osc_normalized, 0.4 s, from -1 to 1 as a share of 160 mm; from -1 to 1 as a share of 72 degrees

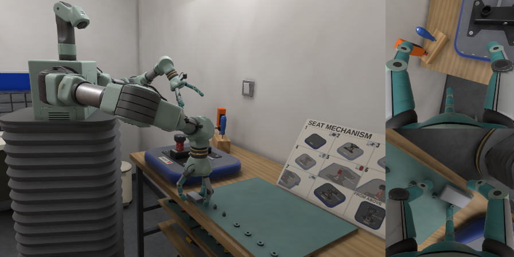R 494 -291 27, 0 0 -100, -45 89 0, 74, tips 0 -45 146, 39 22 146, -39 23 147. L 535 305 266, 50 -31 -81, -51 -86 1, 142, tips 0 82 147, 71 -41 147, -71 -41 147. Base. Camera 338 -1136 479, 15 96 -24, 99 -15 3

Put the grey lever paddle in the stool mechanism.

[0.000, 0.000, 0.000, 0.000, 0.000, 0.000, 0.09, 0.000, 0.041, 0.000, -0.032, -0.017, 0.000, 0.037, -0.016, 0.000, 0.000, 0.000, 0.000, 0.000, 0.000, 0.000, -1.00, 0.000, 0.000, 0.000, 0.000, 0.000, 0.000, 0.000, 0.000, 0.000, 0.000, 0.000, 0.000]
